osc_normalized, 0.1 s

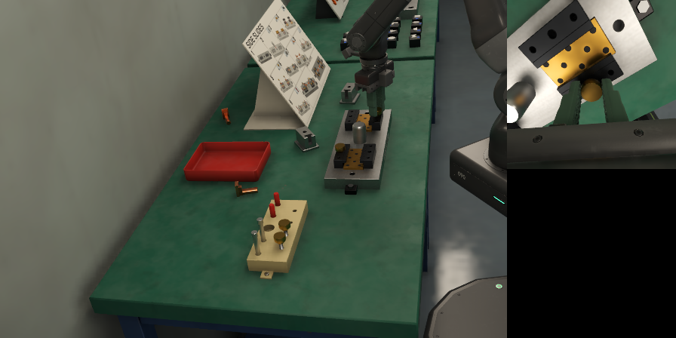R 235 -338 73, 0 0 -100, -92 -39 0, 24. Base. Camera 1015 976 830, -26 -82 -51, -91 38 -15

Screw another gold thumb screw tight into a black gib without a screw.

[0.000, 0.000, 0.000, 0.001, 0.001, -0.096, 1.00, 0.000, 0.000, 0.000]
